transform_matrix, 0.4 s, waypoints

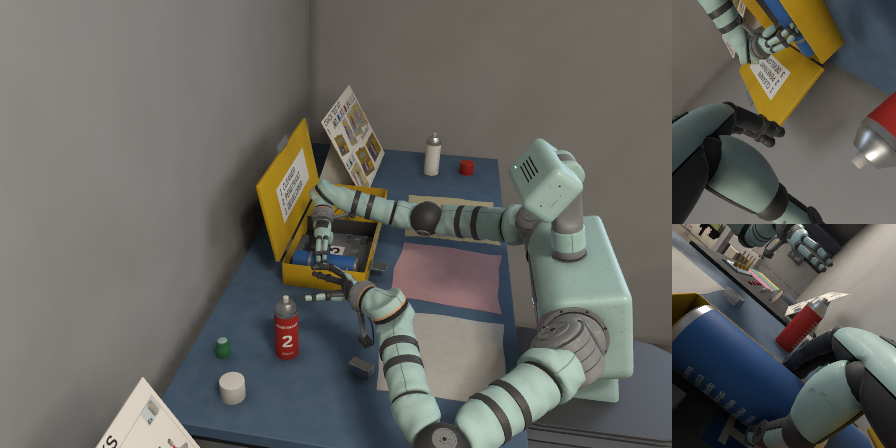R 634 -206 60, -13 43 -90, 2 90 43, 45, tips 12 8 104, 17 66 105, 4 66 105. L 603 99 200, 100 1 -9, -1 100 1, 81, tips 13 10 103, 18 -89 104, 3 -89 105. Base. Camera 370 1142 946, 15 -86 -49, -98 -18 2
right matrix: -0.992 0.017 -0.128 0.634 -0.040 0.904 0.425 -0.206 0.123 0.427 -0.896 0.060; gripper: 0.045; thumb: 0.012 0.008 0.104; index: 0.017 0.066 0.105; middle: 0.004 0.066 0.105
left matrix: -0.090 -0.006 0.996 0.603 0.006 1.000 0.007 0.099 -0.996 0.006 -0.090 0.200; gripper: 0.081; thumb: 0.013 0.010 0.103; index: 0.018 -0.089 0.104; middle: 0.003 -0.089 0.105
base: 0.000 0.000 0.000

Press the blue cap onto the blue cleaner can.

right matrix: -0.992 0.017 -0.128 0.633 -0.040 0.905 0.424 -0.205 0.123 0.425 -0.897 0.057; gripper: 0.030; thumb: 0.015 0.043 0.096; index: 0.017 0.044 0.099; middle: 0.004 0.056 0.103
left matrix: -0.091 -0.006 0.996 0.602 0.006 1.000 0.006 0.099 -0.996 0.006 -0.090 0.200; thumb: 0.013 0.010 0.104; index: 0.018 -0.089 0.105
